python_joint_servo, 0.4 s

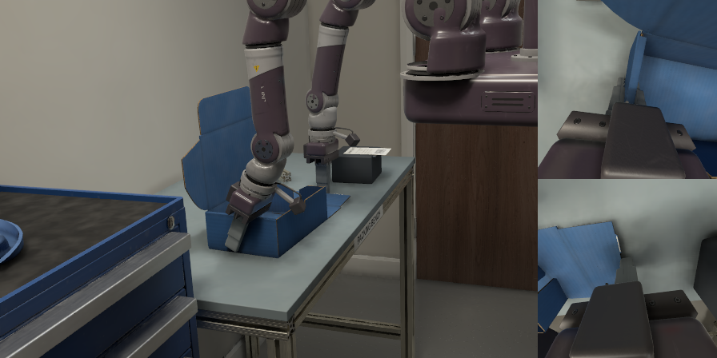R joints 5 63 27 76 11 13 -18, 458 -218 797, 1 5 -100, 2 -100 -5, 0. L joints 1 56 42 85 -1 -27 0, 468 193 803, 43 0 -90, 1 -100 0, 13. Torso joints 818. Base. Camera -206 1253 1266, 47 -84 -26, -88 -47 -6
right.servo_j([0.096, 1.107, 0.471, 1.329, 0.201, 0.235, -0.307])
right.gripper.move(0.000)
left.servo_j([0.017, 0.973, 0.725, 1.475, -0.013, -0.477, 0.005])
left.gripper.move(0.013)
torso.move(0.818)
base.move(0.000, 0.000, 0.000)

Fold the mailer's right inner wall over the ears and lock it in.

right.servo_j([0.179, 1.054, 0.581, 1.229, 0.611, 0.372, -0.773])
left.servo_j([0.018, 0.996, 0.734, 1.457, -0.022, -0.517, 0.011])
left.gripper.move(0.007)
